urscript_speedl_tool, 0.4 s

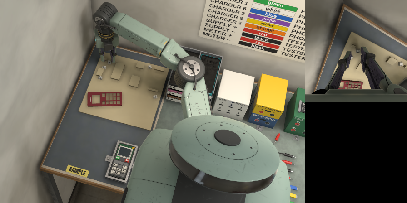R -98 1475 1077, 0 100 0, 98 0 20, 27. Base. Camera 1525, 5 86 51, 100 -5 0

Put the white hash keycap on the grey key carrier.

speedl(in_tool([0.000, -0.004, 0.047, 0.00, 0.00, 0.00]), a=5)
rq_move(198)
set_base([0.000, 0.000, 0.000])
